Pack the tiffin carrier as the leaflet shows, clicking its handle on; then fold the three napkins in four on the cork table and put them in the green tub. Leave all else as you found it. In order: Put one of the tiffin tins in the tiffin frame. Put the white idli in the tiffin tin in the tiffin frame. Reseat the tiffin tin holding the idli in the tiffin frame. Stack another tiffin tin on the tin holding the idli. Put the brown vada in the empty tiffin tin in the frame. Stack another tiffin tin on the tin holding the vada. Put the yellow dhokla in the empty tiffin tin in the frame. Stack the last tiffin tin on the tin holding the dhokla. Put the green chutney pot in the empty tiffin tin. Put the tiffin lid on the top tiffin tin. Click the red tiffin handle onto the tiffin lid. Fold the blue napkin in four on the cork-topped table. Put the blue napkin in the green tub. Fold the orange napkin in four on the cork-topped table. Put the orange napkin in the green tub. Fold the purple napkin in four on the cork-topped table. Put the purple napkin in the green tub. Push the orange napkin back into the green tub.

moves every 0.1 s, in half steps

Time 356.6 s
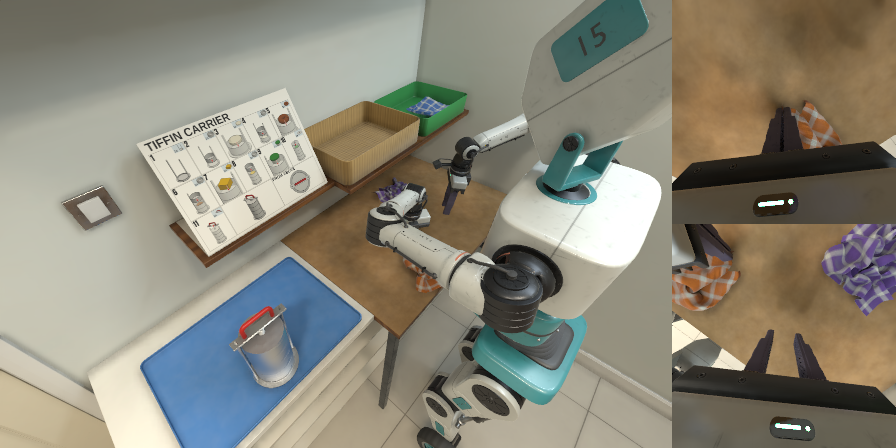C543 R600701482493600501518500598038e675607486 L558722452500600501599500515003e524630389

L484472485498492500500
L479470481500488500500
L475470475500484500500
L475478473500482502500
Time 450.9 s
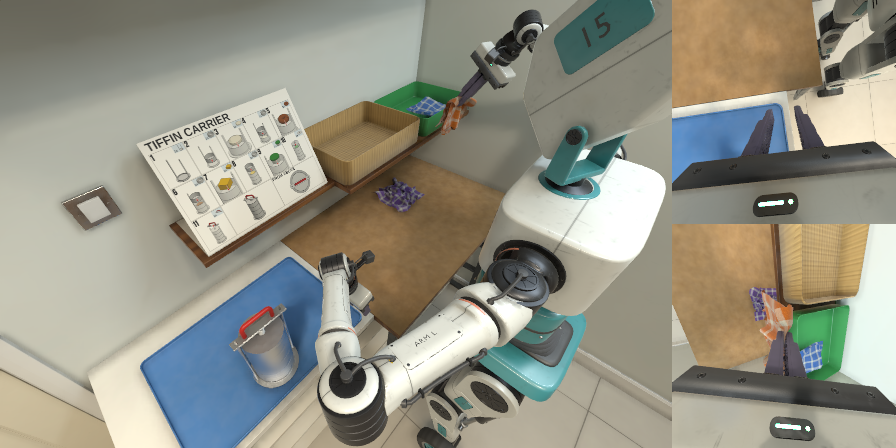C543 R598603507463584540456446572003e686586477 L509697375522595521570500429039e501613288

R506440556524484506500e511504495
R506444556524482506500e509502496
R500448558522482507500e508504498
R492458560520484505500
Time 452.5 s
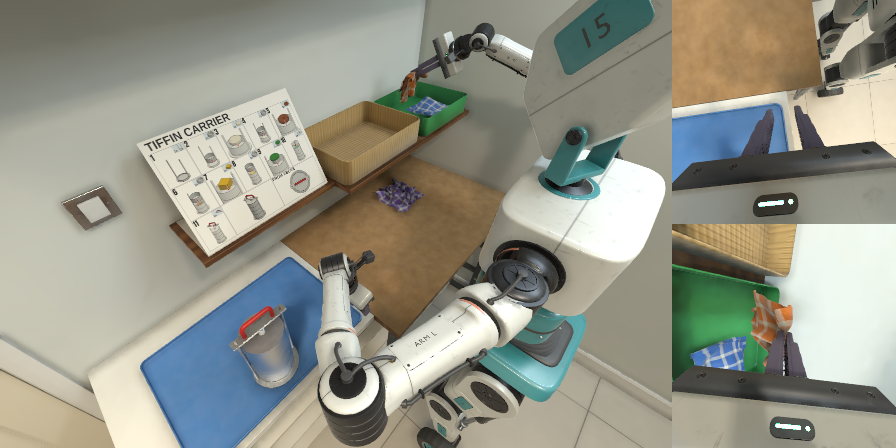C543 R569599561441554560462416538003e670589484 L509697375522595521570500429039e501613288

R453536545505502505500
R458532539505502505500
R470522528
R482514519502500501500
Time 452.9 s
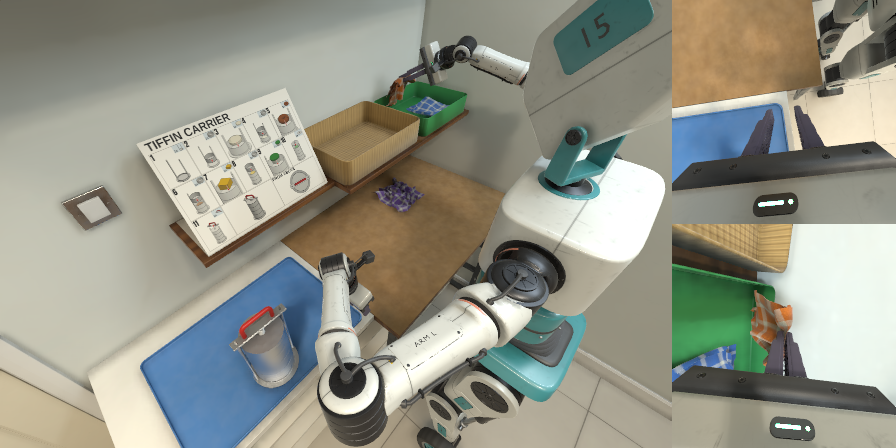C543 R561605569440551562464414536003e661592486 L509697375522595521570500429039e501613288

R492506508
hold
R500500500
hold
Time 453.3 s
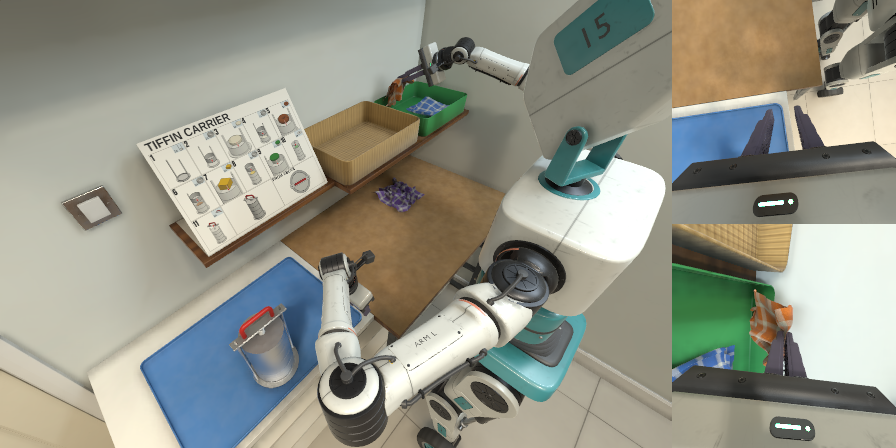C543 R560606570440550562465414536003e660592486 L509697374522595521570500429039e501613288

R500500500500500502500
hold
hold
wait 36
R497506505
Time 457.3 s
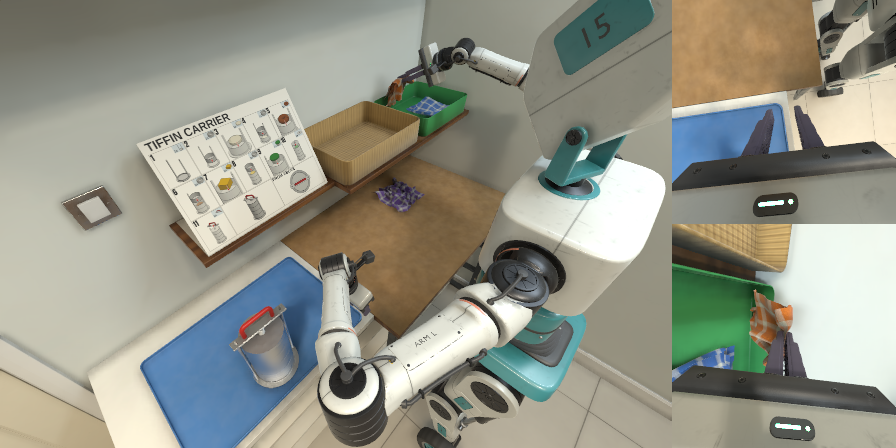C543 R560606570439550562465413536003e660592486 L509697374522595521570500429039e501613288

R494512510
R491522515
R492530516
R499536511498500499500
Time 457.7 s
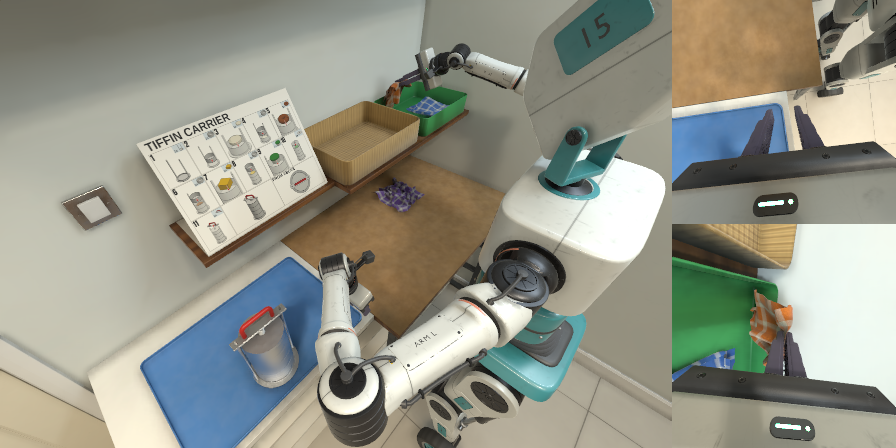C543 R558611573439550562465413536003e658594487 L509697375522595521570500429039e501613288

R506540499495500495500
R514538488494500493500
R518536481494500493500
R523532478491500490500e518494498
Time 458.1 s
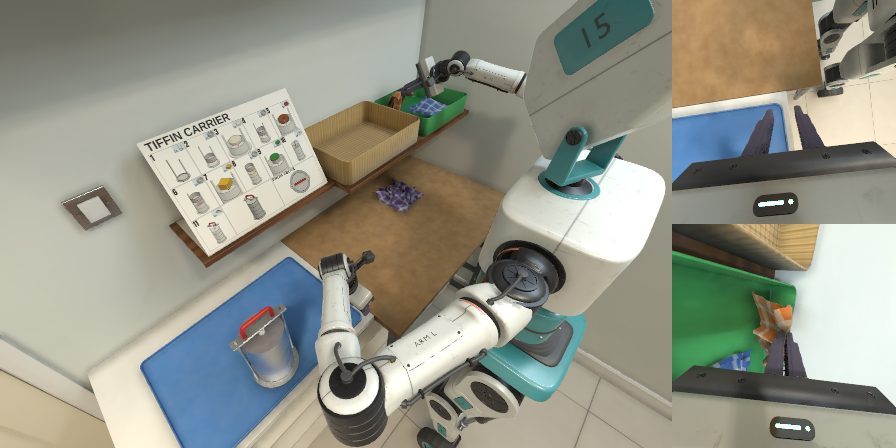C543 R562620570442556559461417540003e660596487 L509697375522595521570500429039e501613288

R525526475489498488500
R523520476487500489500
R521520478487500489500
R521518478489500488500
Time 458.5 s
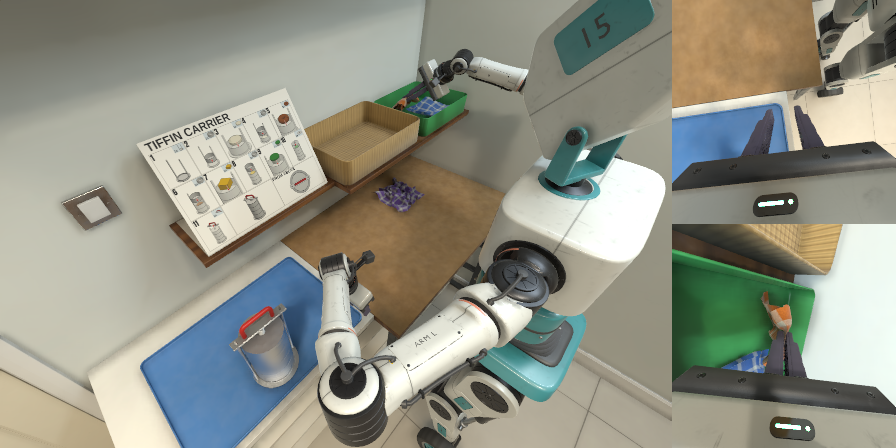C543 R567625565447566553454425547003e662595486 L509697374522595521570500429039e501613288

R521516478489500488500
R520516481489500488500
R518518483489500488500
R516520484489500488500
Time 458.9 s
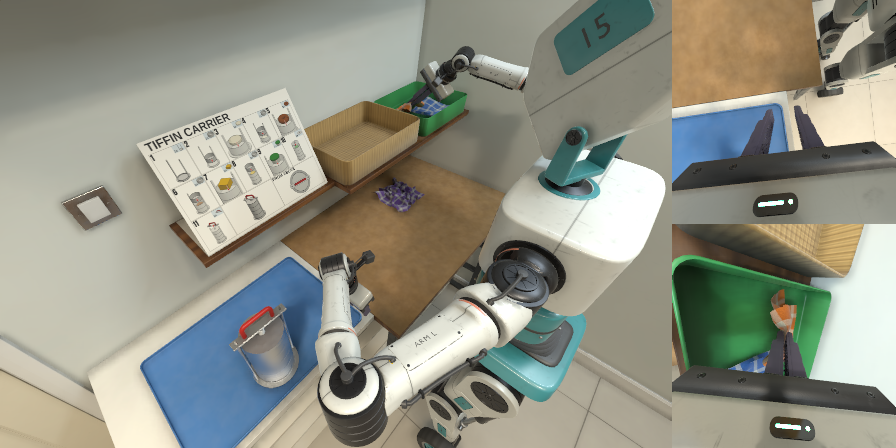C543 R571628561453575548448433553003e663594486 L509697374522595521570500429039e501613288

R515522484486500487500
R513522486486500487500
R513522486489500488500
R514524488489500488500
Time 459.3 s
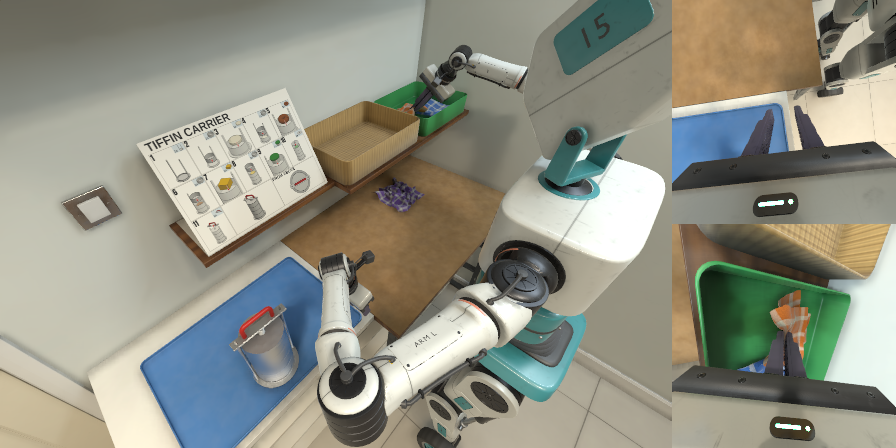C543 R574633557461583540442444559003e660593486 L509697374522595521570500429039e501613288

R510524489489500488500
R508524490489500490500
R508520492491500490500
R505514495494500493500
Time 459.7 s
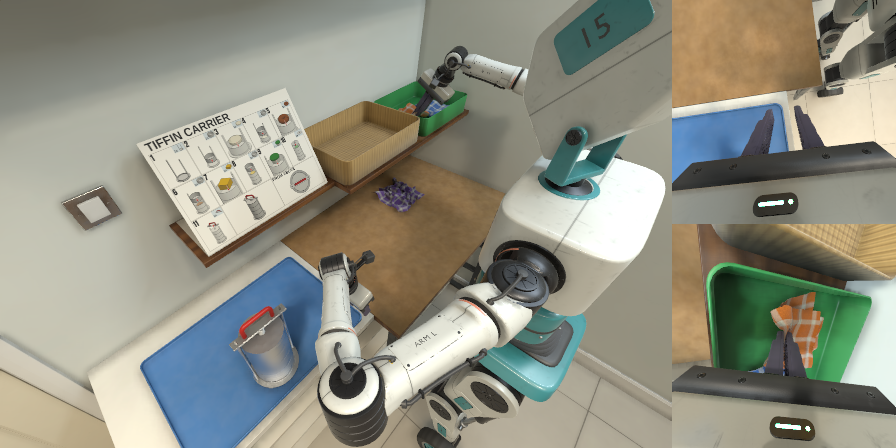C543 R576638555467588534438453563003e656593486 L509697375522595521570500429039e501613288

R503510497497500495500
hold
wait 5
R500498500
hold
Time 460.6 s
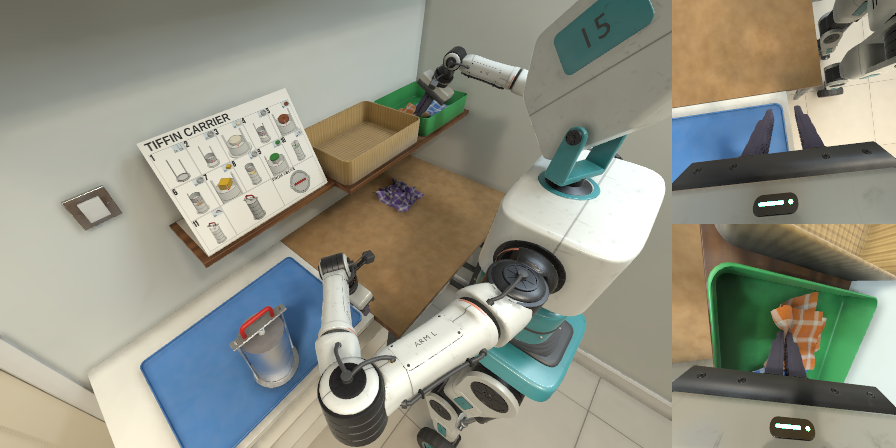C543 R576639555468589533437454563003e655593486 L509697374522595521570500429039e501613288

hold
hold
R502498500498500500511
R503496497498500500518
R505496495
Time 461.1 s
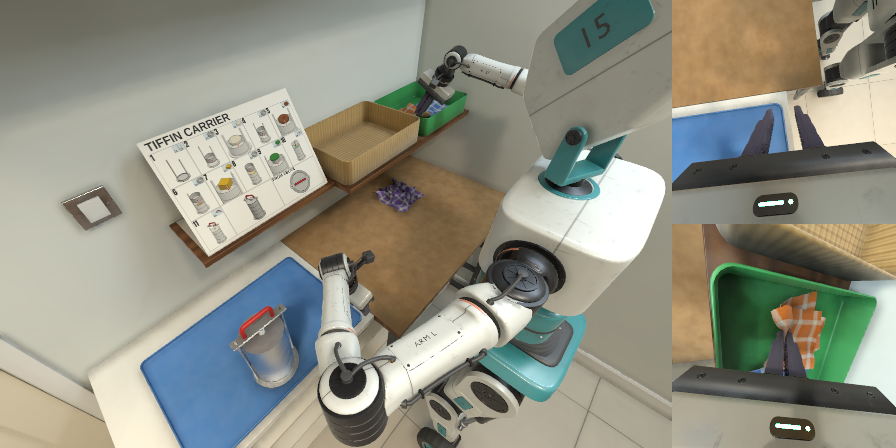C543 R577638555468589532437455564009e655593486 L509697375522595521570500429039e501613288

R507496494500500500525
R507494494
R507494494500500500507
R507494494
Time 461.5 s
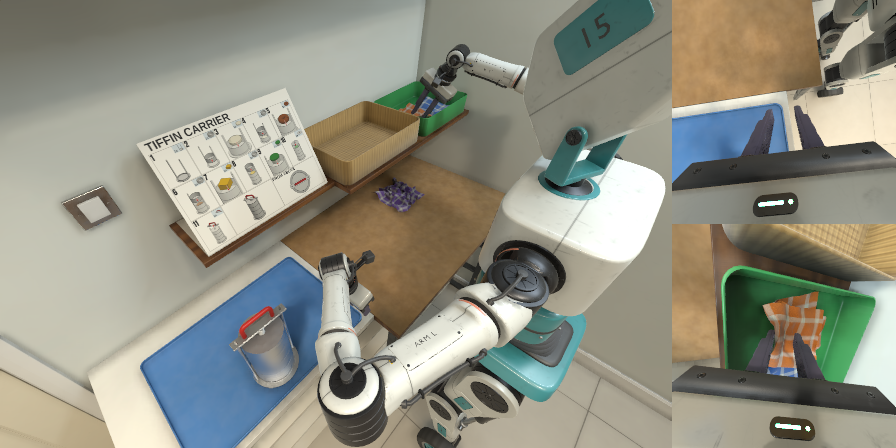C543 R578637553468589532438455564035e657593486 L509697374522595521570500429039e501613288

R506494492500500500503
R505494495
R505490495
R508480492
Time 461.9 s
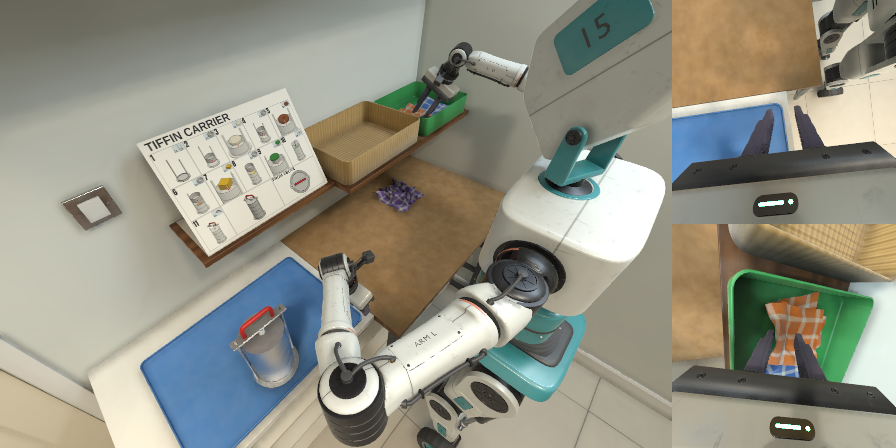C543 R579635552468589532437455564038e659592486 L509697375522595521570500429039e501613288

R510470491
R512462489
R513454486
R513444486
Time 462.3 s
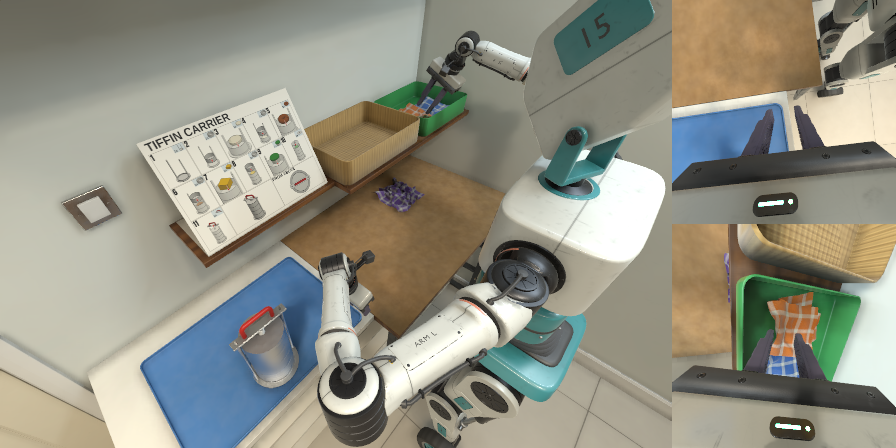C543 R582626549468589532438455564038e661589485 L509697375522595521570500429039e501613288

R511440487
R508446490
R507456494e496476491
R503476497
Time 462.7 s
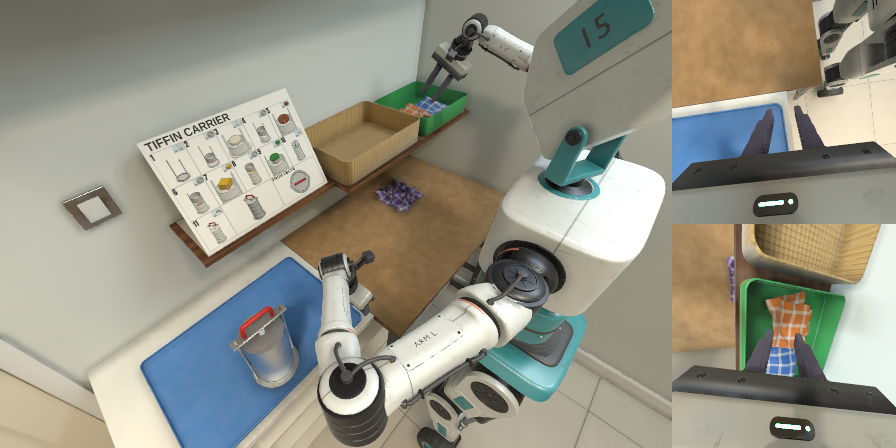C543 R584615547468589532438454564038e660584483 L509697374522595521570500429039e501613288

hold
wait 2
R500500500
R498500500500500500495
R490504502
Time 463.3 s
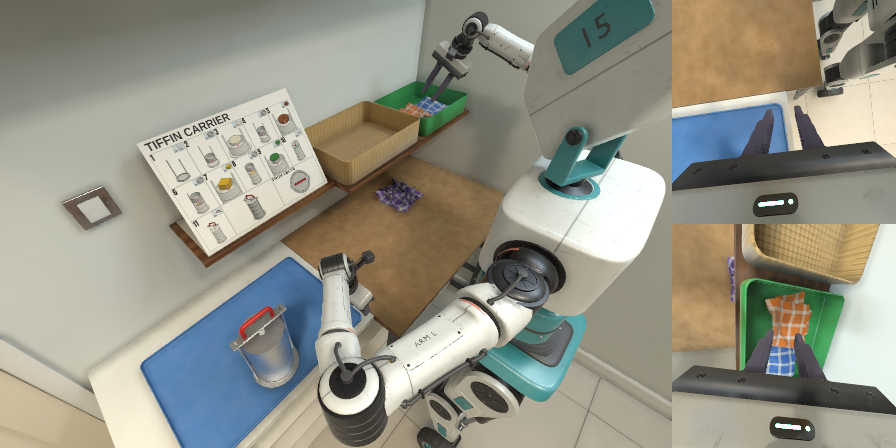C543 R584614547468589532438455564038e660584483 L509697374522595521570500429039e501613288

R480508503
R466514504500500498500
R452518508500500498495
R447520509498500499500
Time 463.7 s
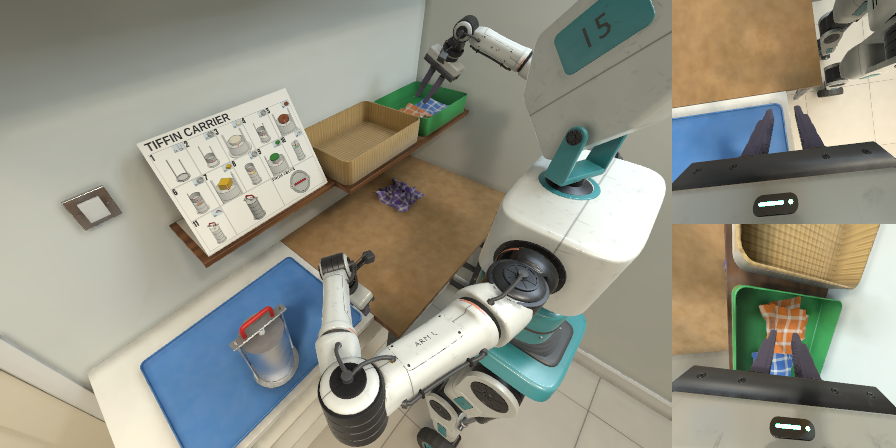C543 R577617549469590532437456564028e652584483 L510697374522595521570500429039e501613288

R445522510498500499495
R447524509500500498500
R449528509500500498495
R453536510
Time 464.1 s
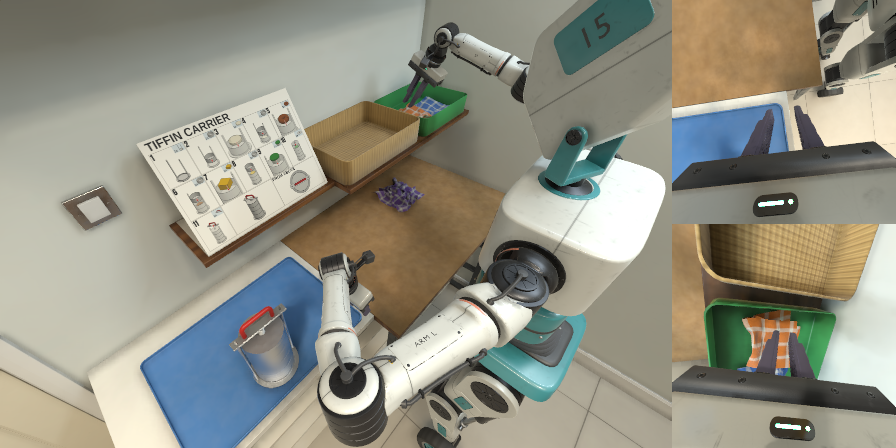C543 R565623551470591530436458565018e637585482 L509697374522595521570500429039e501613288

R457542511500500500495
R463544509
R467546508502500501496
R479548505
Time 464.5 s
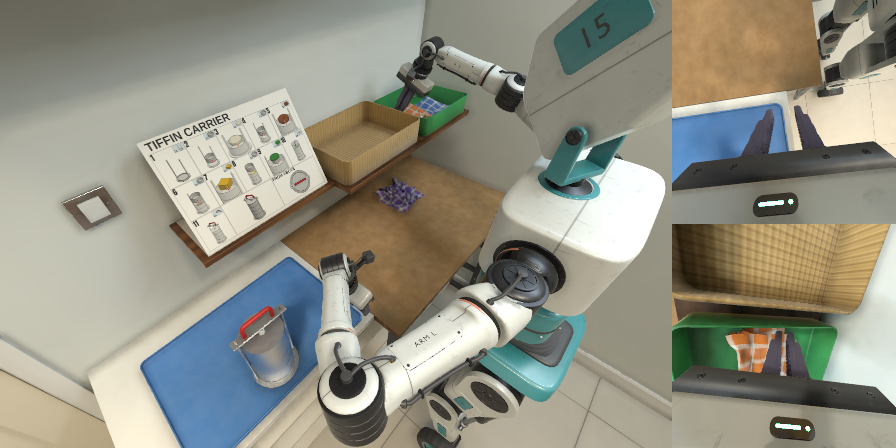C543 R556633552470591530436458564009e628590481 L509697374522595521570500429039e501613288

R491544504500500500497
R499534502
R498522500500500500497
R500510500
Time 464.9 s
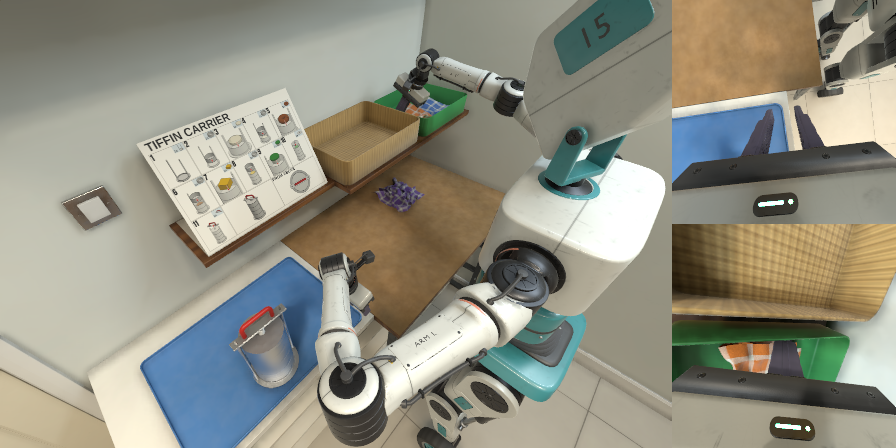C543 R555641553470591530436458564000e628594482 L509697375522595521570500429039e501613288

hold
hold
R500502500
R499502502
R496502507502500501500
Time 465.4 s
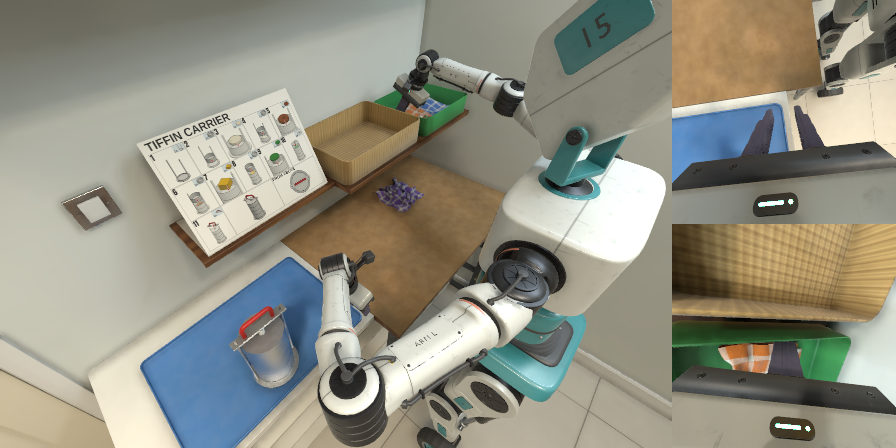C543 R555641553470590530436457564000e628594482 L509697374522595522570500429039e501613288

R493502512503500505500
R492502516505500505500
R492502518505500505500
R490502517505500505500
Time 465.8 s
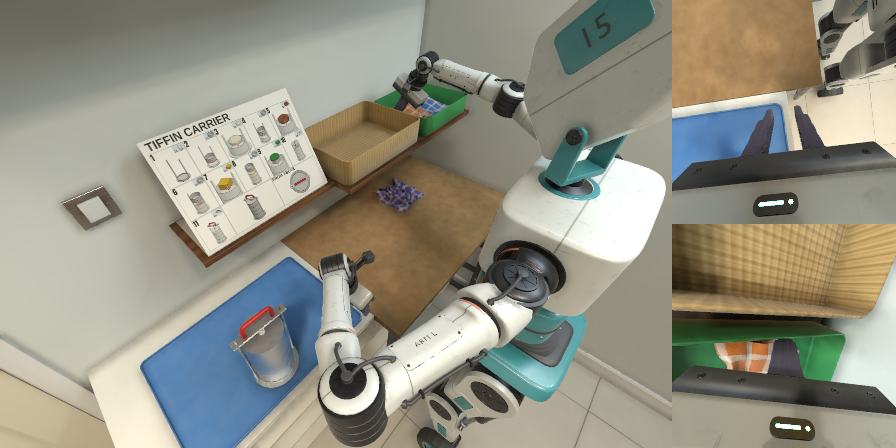C543 R553641557467588534438453563000e628595482 L509697374522595522570500429039e501613288

R492502516505500505500
R492502516505500505500
R493500514
R496496507502500501500
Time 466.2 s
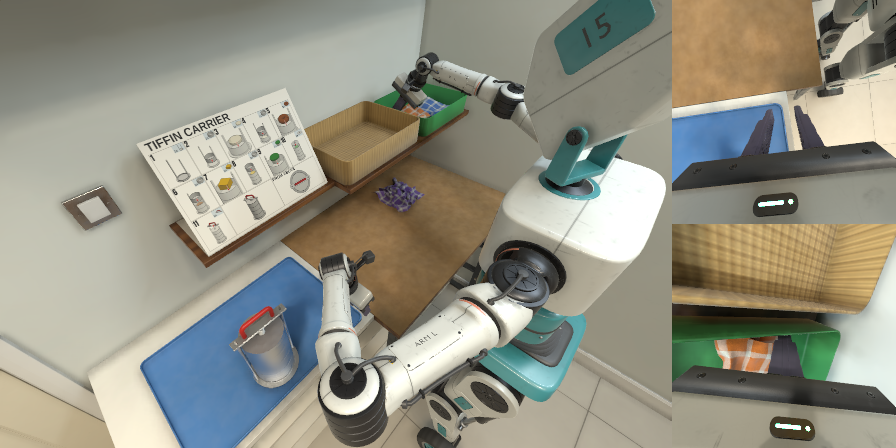C543 R551641560464586536439449561000e627596482 L510697374522595521570500429039e501613288

R496488501
R499476496
R501464489
R511454485
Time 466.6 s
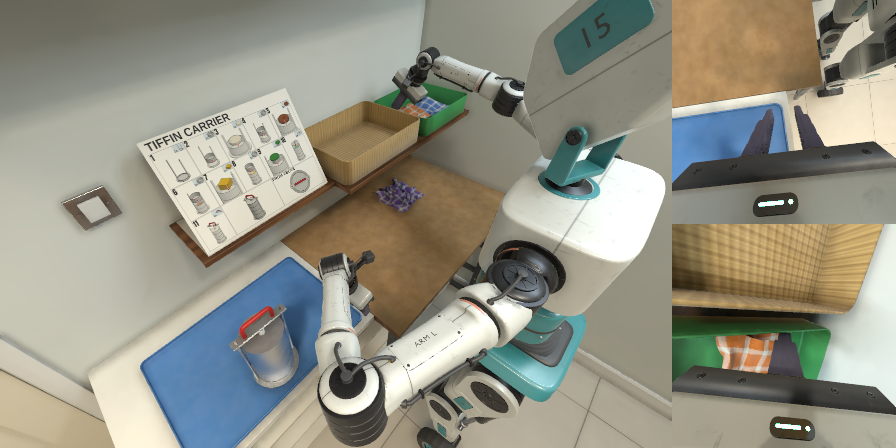C543 R552635558464586537440449561000e627593482 L509697374522595521570500429039e501613288

R523448486
R542446485
R558446485
R570454484
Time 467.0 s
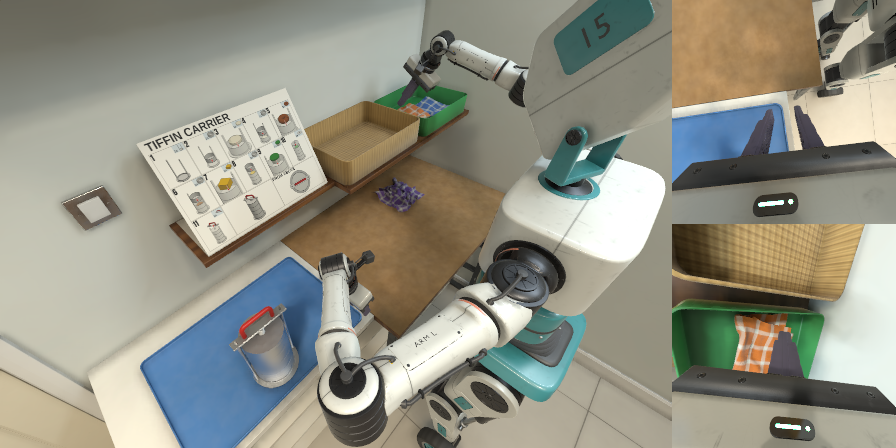C543 R562623555464586537440448561000e639587483 L509697375522595522570500429039e501613288

R577464487
R572478492
R561488495e562494499
R541494498
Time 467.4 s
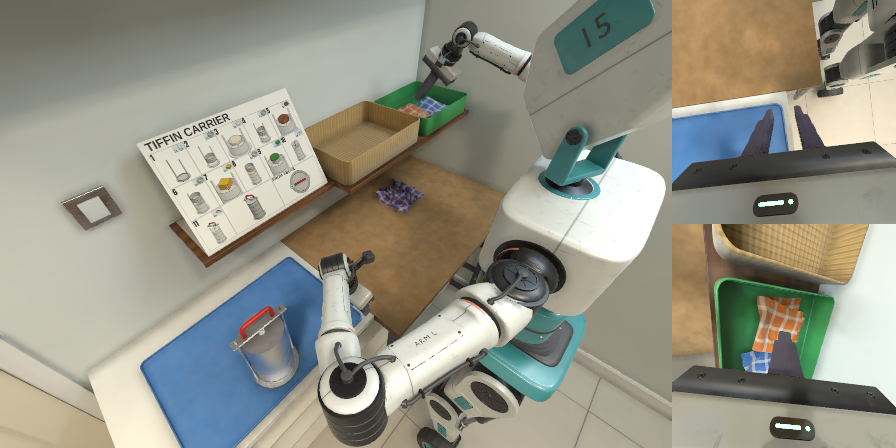C543 R577618553464585537440448561000e656586484 L510697375522595522570500429039e501613288

R522498499
hold
hold
R500500500
hold
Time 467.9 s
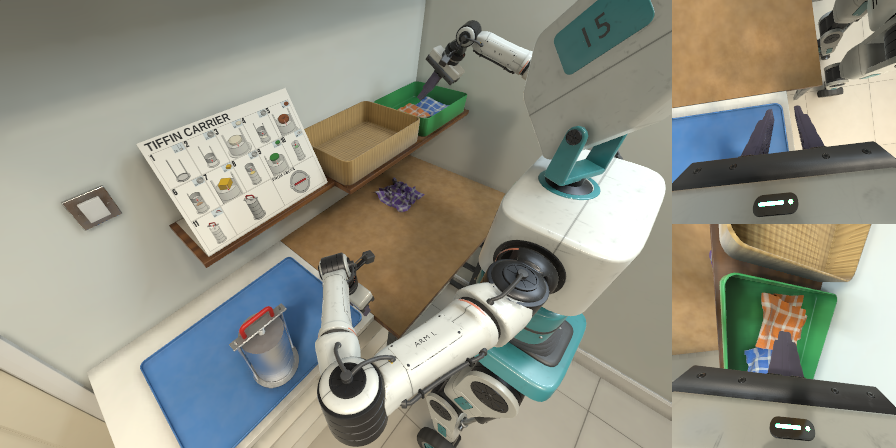C543 R578618553464586537440448561000e658586484 L509697374522595521570500429039e501613288

R501500498
R510496489
R519488477500502500510
R531480459500502500507
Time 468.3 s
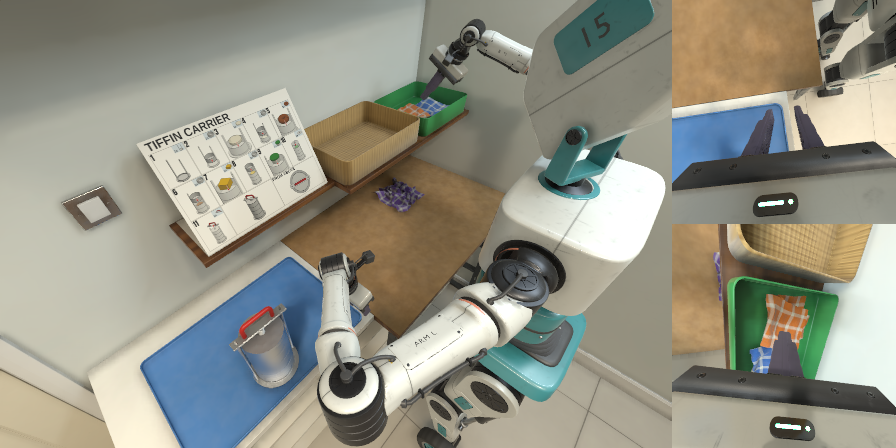C543 R581616549464586537440448561000e662585484 L509697375522595521570500429039e501613288

R540474445498502500509
R546474437498504499500
R545476433498504499513
R540484430494508500500
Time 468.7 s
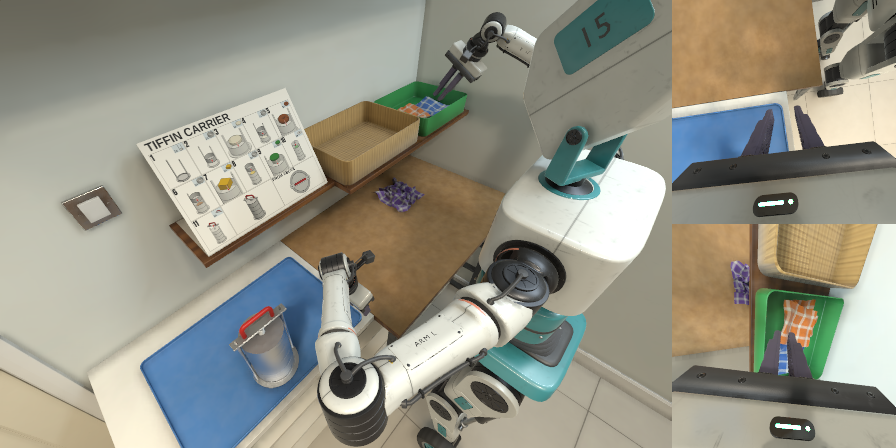C543 R591611535465586537442449564013e674586481 L509697374522595521570500429039e501613288

R536494429490516500504
R530506429486522501500
R525514428484524502505
R522518431484526500500e520498491
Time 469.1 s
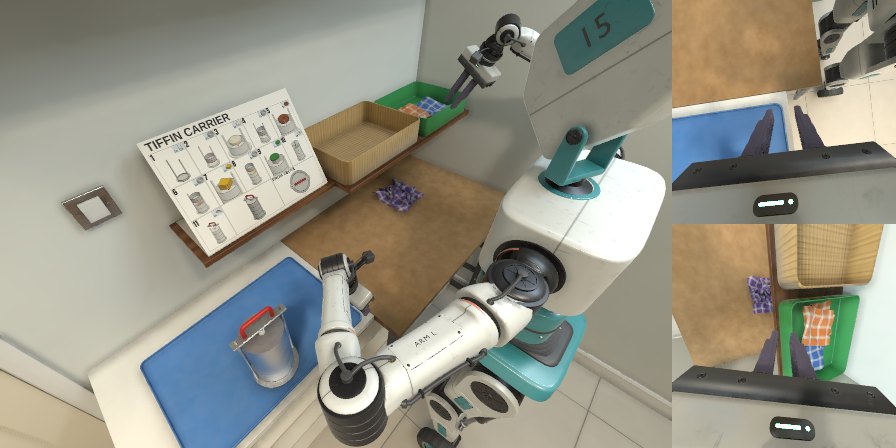C543 R597612519470589535455455577022e682587480 L509697375522595521570500429039e501613288

R520520433484528502504
R516528438484526504500
R510538450484526504500
R503546464485526506500
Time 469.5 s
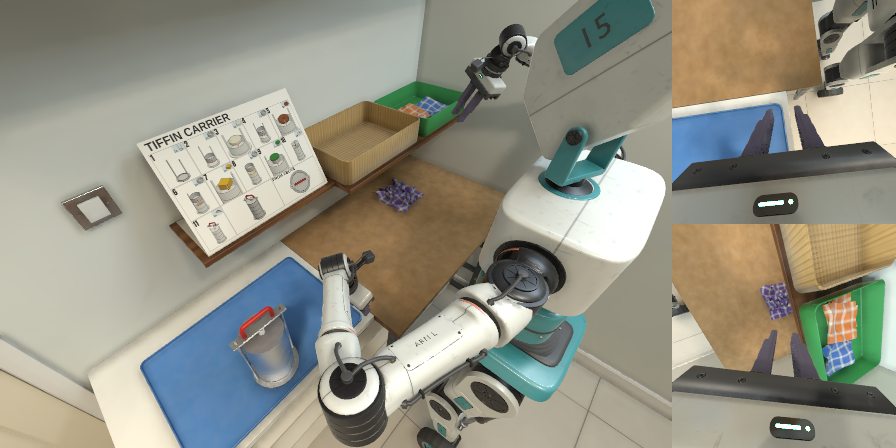C543 R600619507474592531474463589026e685588478 L510697374522595521570500429039e501613288

R498552474487526507505
R493558479488528509500
R492560484488528509500
R492560485488526509500
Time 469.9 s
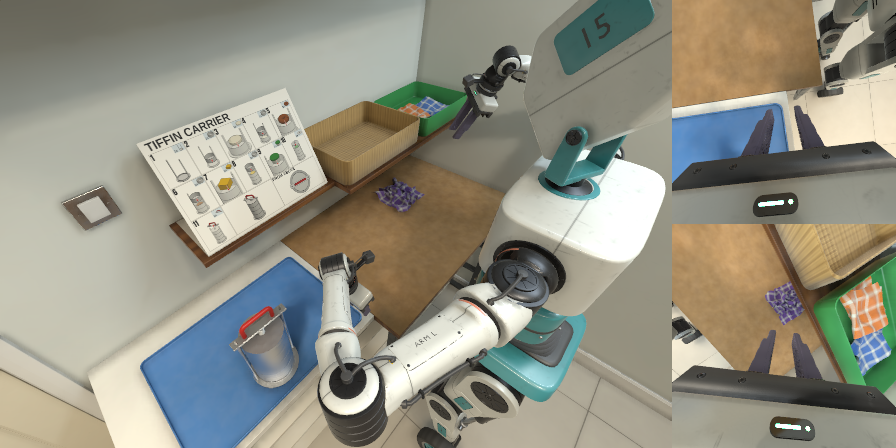C543 R599632502474593528496470595031e687593479 L509697374522595521570500429039e501613288

R492560485490526509505
R492560484490528509500e508512500
R492560484490528509500
R492560484488526509500
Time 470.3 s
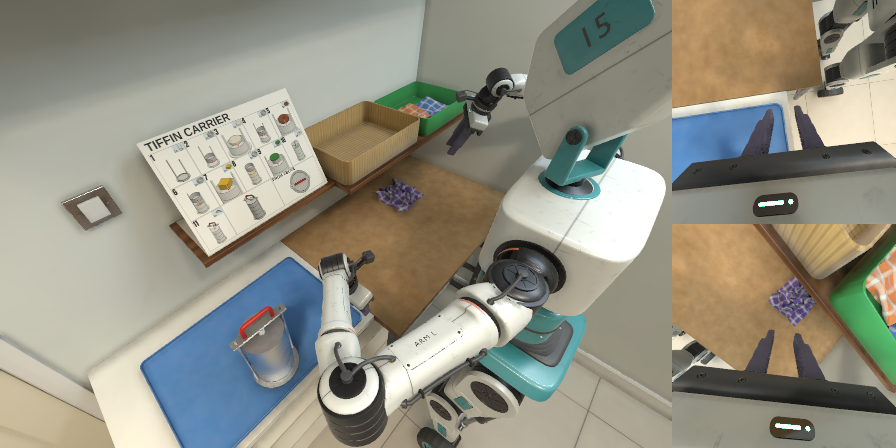C543 R597646499474593526518478596036e689596479 L509697374522595522570500429039e501613288

R490562486488526511504
R487564489490526511500
R483568490493526512500
R478574493497524513500
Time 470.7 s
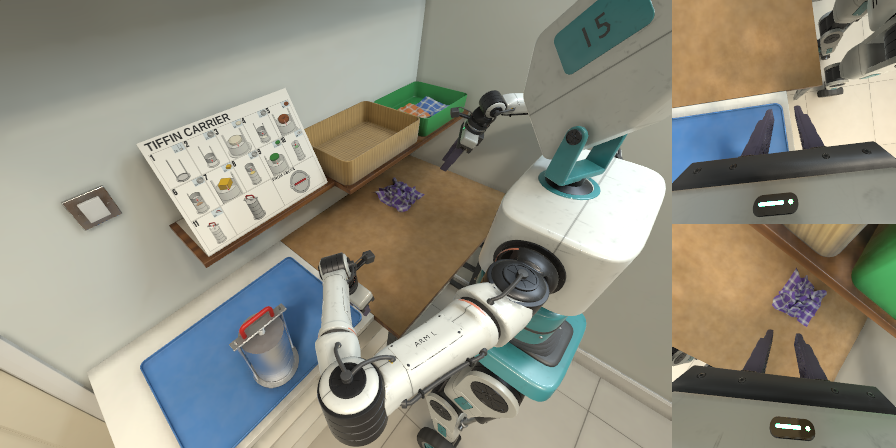C543 R594661496471592526539487591040e689600480 L509697374522595521570500429039e501613288

R474578496500522515500
R473578499502522516500e485512508
R471580501502522518500
R469580501502522518500
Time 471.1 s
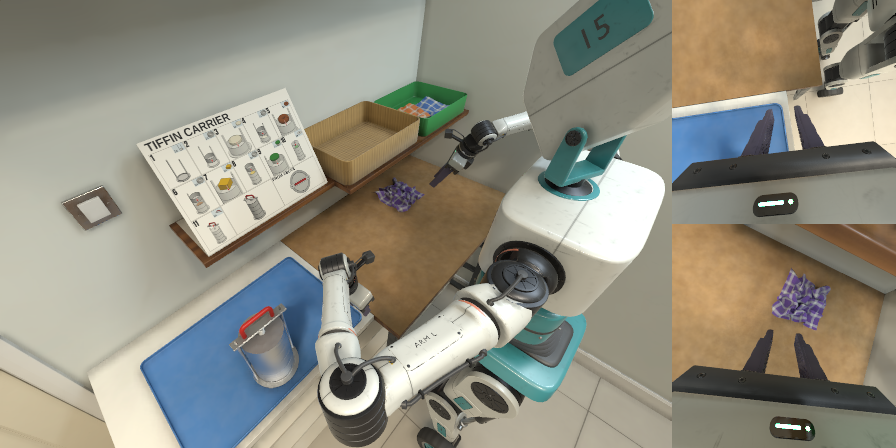C543 R587679496465588532555492583040e685604482 L509697374522595521570500429039e501613288

R467580502500520516503
R463576507500518515500
R458572513501516512500
R453570518502512510500e438526517
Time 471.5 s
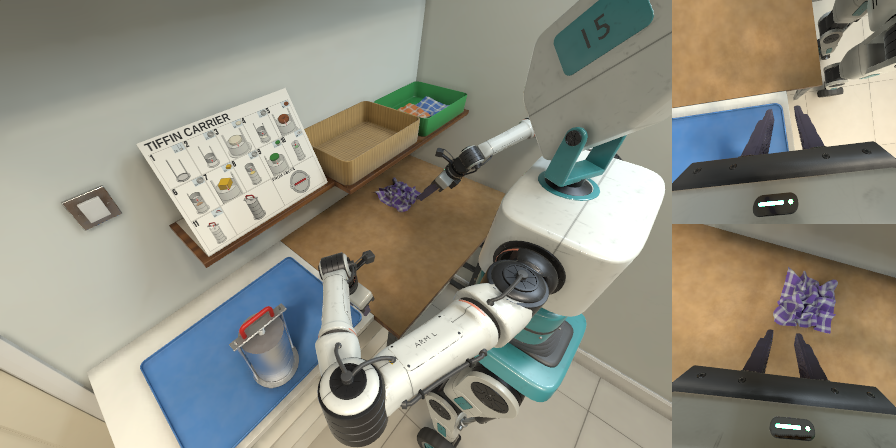C543 R579696498461584537566497575043e675610486 L509697374522595521570500429039e501613288

R450566523502510510503e437528514 Le500502500
R452558524502508508500
R458550521501506506500
R469536516503504503500
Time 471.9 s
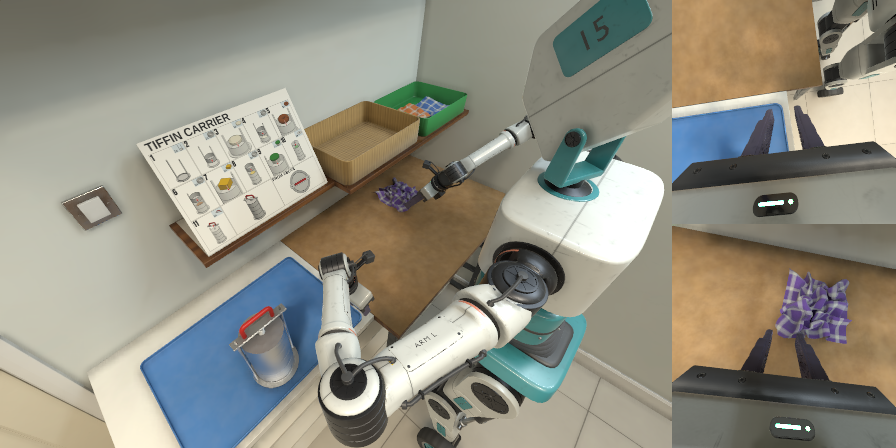C543 R569709503459582541570500571043e662617488 L509697375522595521570500429039e501613288

R480522511503504503500
R491508504
R498502500
hold
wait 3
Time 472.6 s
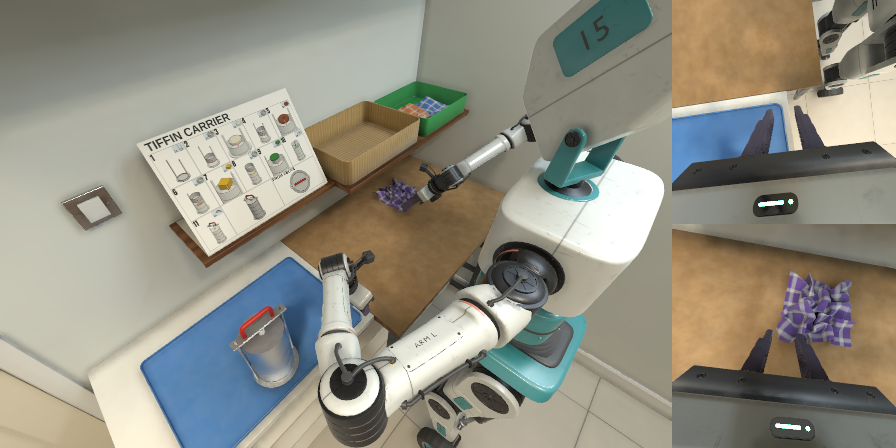C543 R567711504459581542571500570043e659619488 L509697374522595521570500429039e501613288

R509500510500500500497
R517498520
R528498530498500500500e533486498
R536498538e538484497
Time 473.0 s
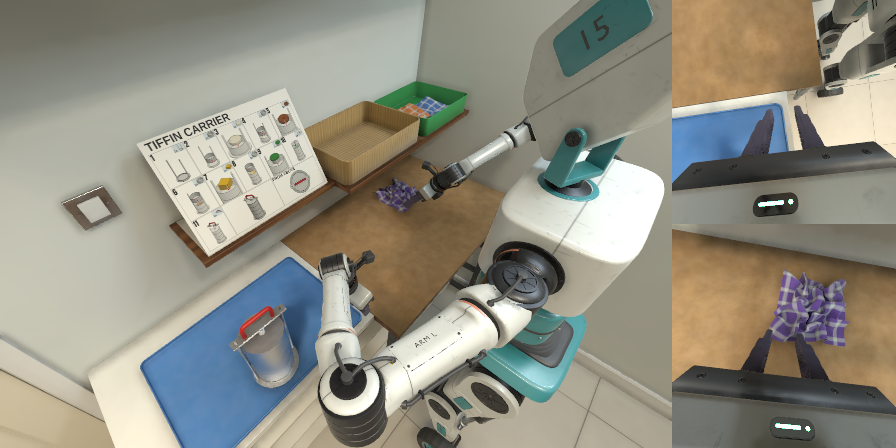C543 R571710508459581542571500570040e663618488 L509697375522595521570500429039e501613288

R542498545499500502497e542490494
R545500547499500502496
R543502547
R539506550
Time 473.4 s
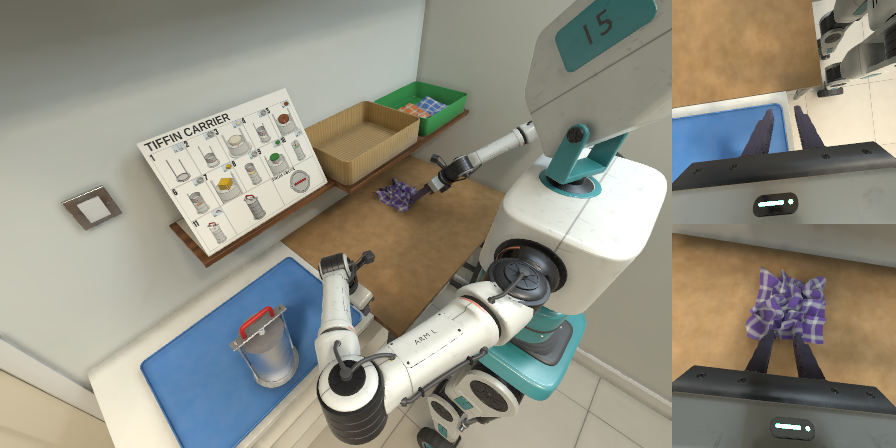C543 R580710518457581541571502570036e673616487 L510697374522595521570500429039e501612288

R532510554
R527514557500500500497
R524518556
R521522550
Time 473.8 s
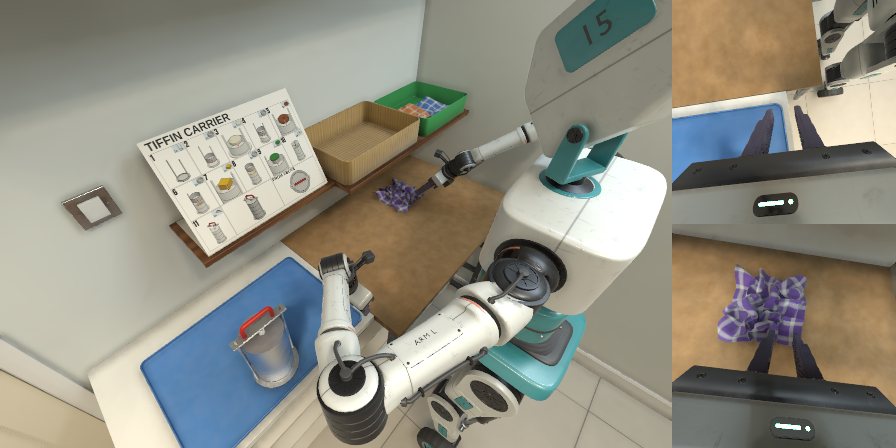C543 R587713530457581541571502570033e675616486 L509697374522595521570500429039e501612288

R513532536
R505538521
R501532512
R499520504
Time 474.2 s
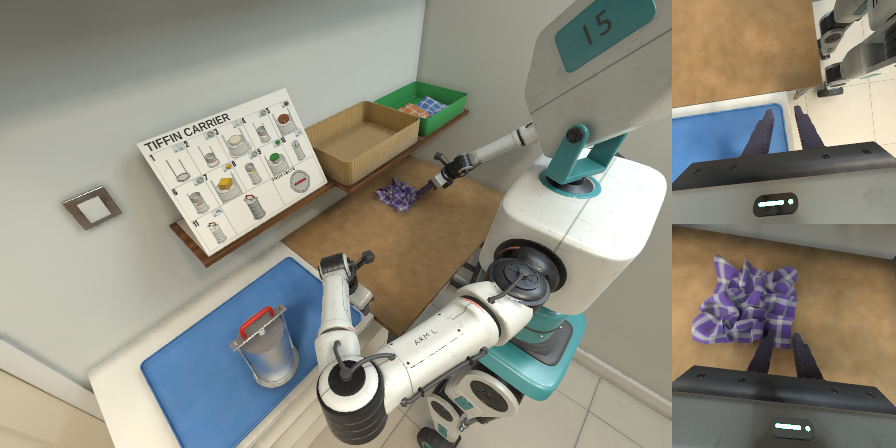C543 R588721536457581541571502570033e672620486 L509697375522595521570500429039e501612288

R500510500
hold
R500506500
hold
R500506500500500498495
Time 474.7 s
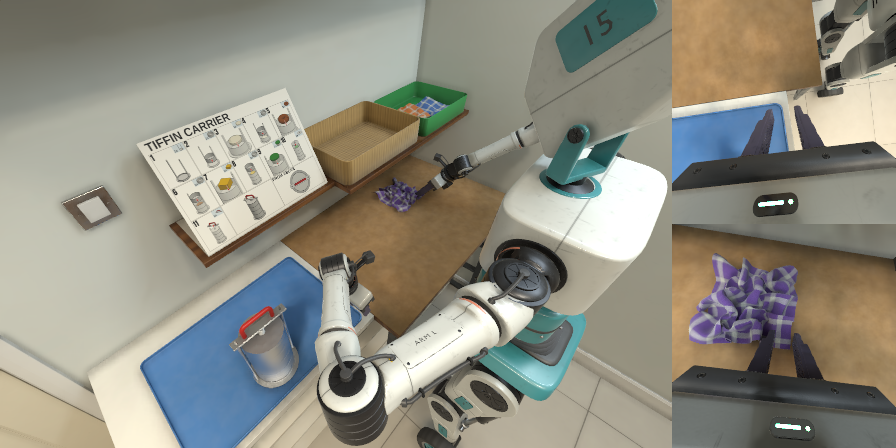C543 R588721536457580541571502570033e672620486 L510697374522595522570500429039e501612288

hold
hold
R502506500500500498497
hold
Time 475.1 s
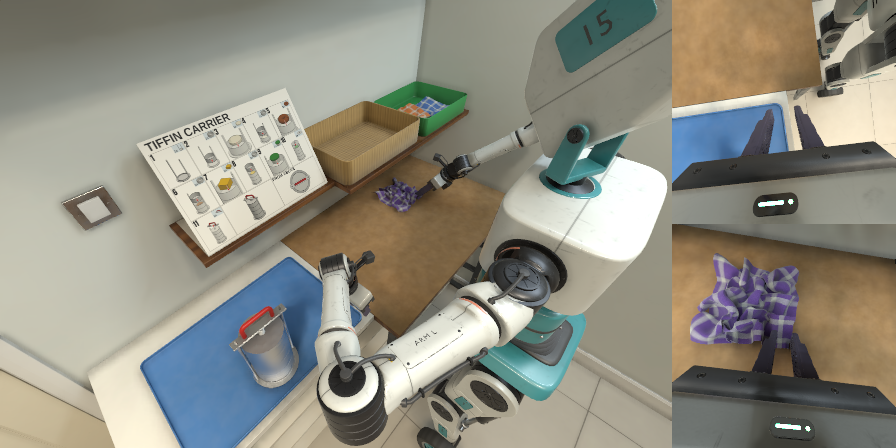C543 R588721536457581541571502571025e671620486 L509697374522595522570500429039e501612288

hold
R502506501500502500495
R500506498
R499506496500500498495
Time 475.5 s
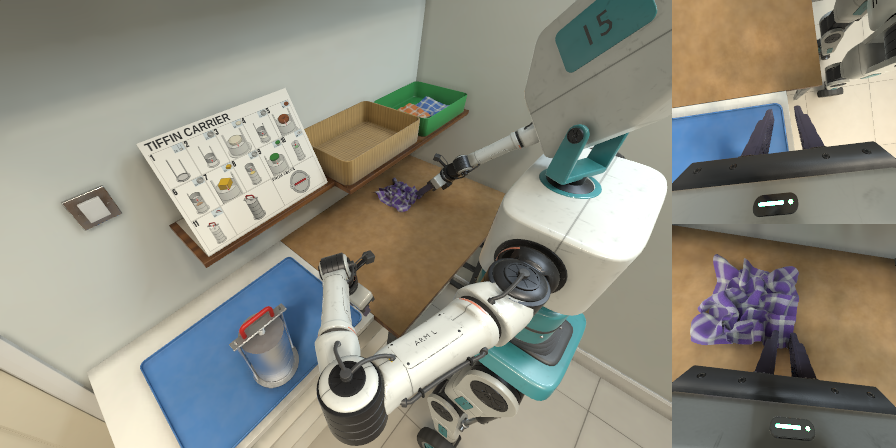C543 R587721536457580541571503570015e671621486 L510697374522595522570500429039e501612288

R497506495
R497506495500500498495
R496506493
R496506493500500500497
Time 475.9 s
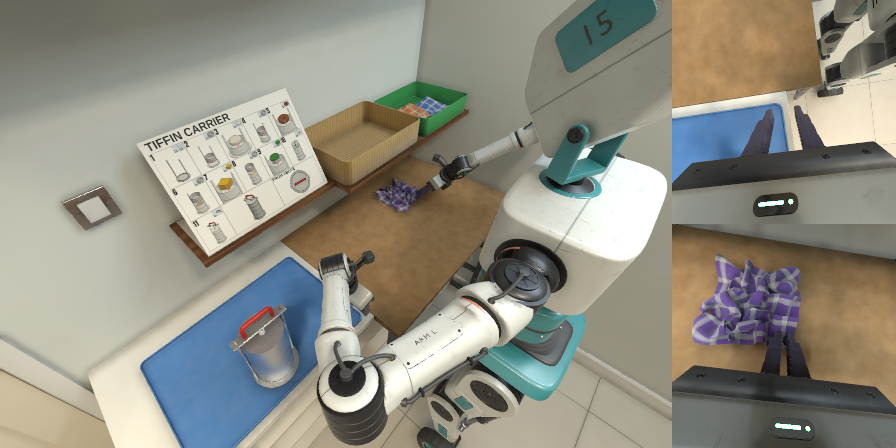C543 R587721535457581541571502570005e671621487 L510697374522595522570500429039e501612288

R493506489
R493506489500500498497
hold
hold
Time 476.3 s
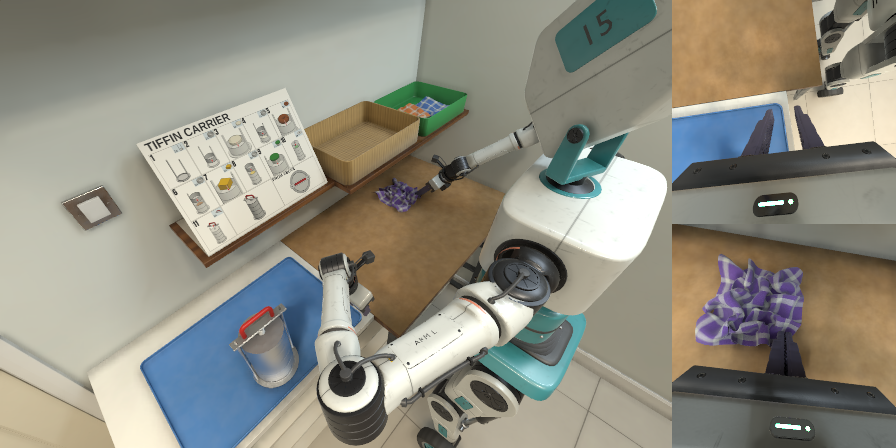C543 R586721534458580542571501570002e671621486 L510697374522595522570500429039e501612288

R499506496498500500500
hold
R499506496498500500504
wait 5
R500496485500498498500 L501500504502500500500
R506486474 L504500507
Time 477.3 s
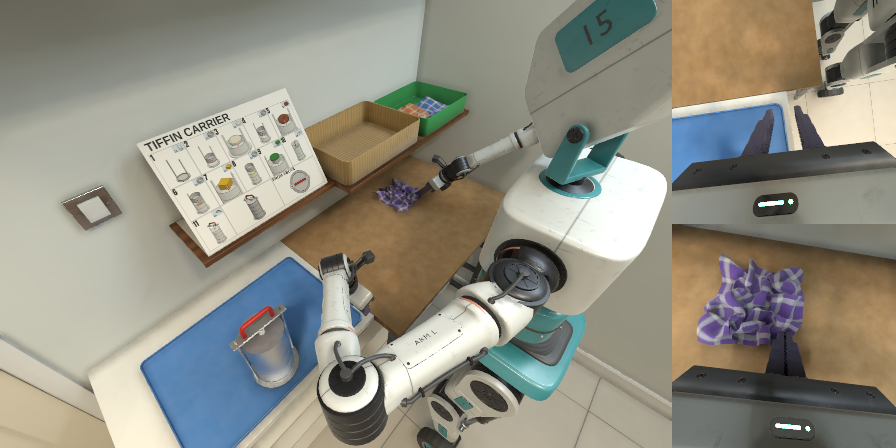C543 R586721533457581541571502571002e671621486 L510697375522595522570500429039e501612288

R509472463499496496500 L505500511503500497500
R511460452499494496500 L508500516505500495500
R508456440497488495500 L509500518507500494500
R504456435494482491500 L509500518507500494500
